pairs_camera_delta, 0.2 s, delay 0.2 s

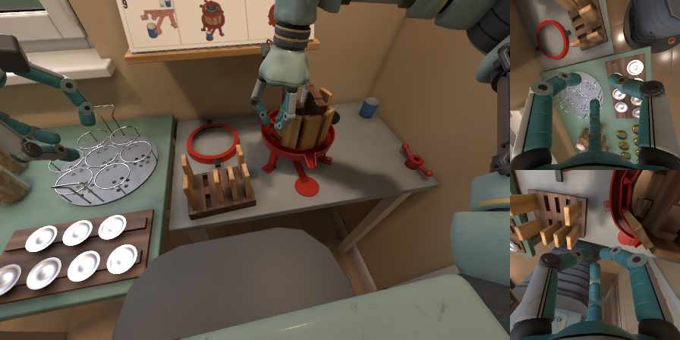R 45 -111 461, -10 71 70, 99 16 -2, 18, tips 0 -17 146, 15 8 145, -14 8 145. L -266 -49 289, 19 39 90, 43 79 -44, 48, tips 0 32 146, 28 -16 147, -28 -16 147. Base. Head -11 51. Camera 524, 0 -63 -78

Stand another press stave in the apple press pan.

R: position x=-109 y=+77 z=+6 rotation rx=-8.8 ry=-9.7 rz=-17.0 grip=+4 thumb thumb_x=+0 thumb_y=-2 thumb_z=+1 index index_x=+2 index_y=+1 index_z=+1 middle middle_x=-3 middle_y=+1 middle_z=+1 | L: position x=-1 y=+0 z=+0 grip=-1 thumb thumb_x=+0 thumb_y=+0 thumb_z=+0 index index_x=+0 index_y=+0 index_z=+0 middle middle_x=+0 middle_y=+0 middle_z=-1 | base forward=+0 left=+0 turn_left=+0.0
